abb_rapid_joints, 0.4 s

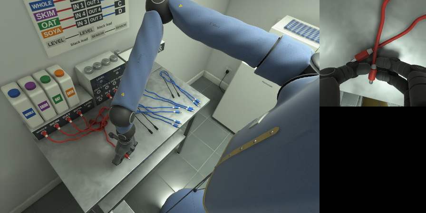R joints 96 0 -126 112 -55 -12 -77, 552 124 2, 8 2 -100, 9 -100 -1, 8, tips 0 -15 157, 15 15 158, -15 16 159. Torso joints 804. Base. Camera 244 391 898, 31 -55 -77, -80 -59 10
MoveAbsJ [96.3,0.4,-125.5,112.1,-55.2,-11.6,-77.4], vmax, fine, tool0;
g_MoveTo 8.2;
Set_thumb [0.0,-15.4,156.8];
Set_index [15.2,14.6,158.3];
Set_middle [-15.2,16.1,158.5];
Set_torso [804.2];
Set_base [0.0,0.0,0.0];

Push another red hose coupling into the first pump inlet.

MoveAbsJ [96.7,0.9,-124.9,111.9,-55.4,-9.6,-77.7], vmax, fine, tool0;
g_MoveTo 0.0;
Set_thumb [0.0,-6.9,152.8];
Set_index [15.2,7.8,155.3];
Set_middle [-15.2,7.6,155.4];
Set_base [0.1,0.0,0.0];
